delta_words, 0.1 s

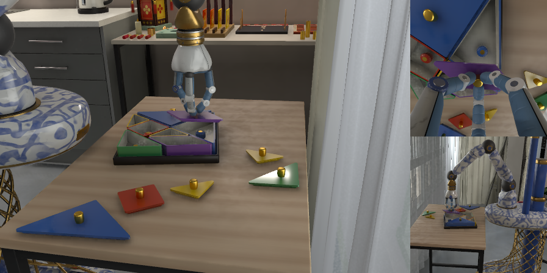R -36 310 886, 0 100 1, 79 0 -61, 10, tips 0 -13 146, 10 5 146, -12 7 146. Base. Camera 409, -1 40 92, 100 3 0

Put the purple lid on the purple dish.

R left 22 down 2 near 36 ccw 8 close 10t500511494i484491490m515492490
